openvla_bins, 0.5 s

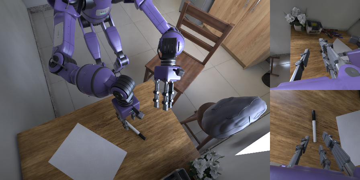R -33 142 718, 4 61 79, -83 46 -32, 42. L 134 61 657, -5 99 12, -81 3 -59, 42. Camera 776, 6 -48 -88

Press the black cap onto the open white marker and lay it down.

131 123 115 73 156 110 84 128 128 128 128 128 128 83
